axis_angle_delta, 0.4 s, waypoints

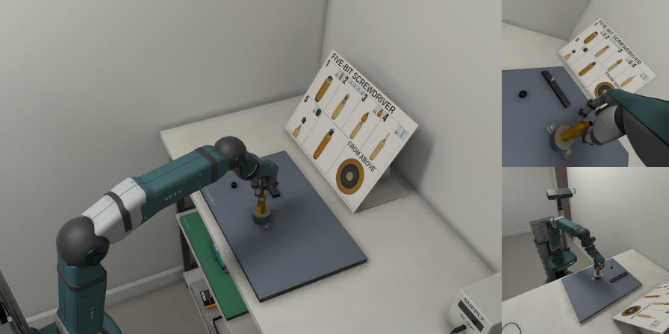R 586 60 115, 0 0 -100, 100 9 0, 0, tips 3 37 124, 28 58 125, 6 45 70. Camera 4 -702 1068, 43 60 -67, 82 -57 1

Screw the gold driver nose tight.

position: 0.0 0.0 0.0; rotation: -0.77 -0.13 -0.63 0.2; thumb: 1.5 1.0 -0.2; index: -0.7 -1.1 -0.5; middle: 0.0 0.0 -0.1
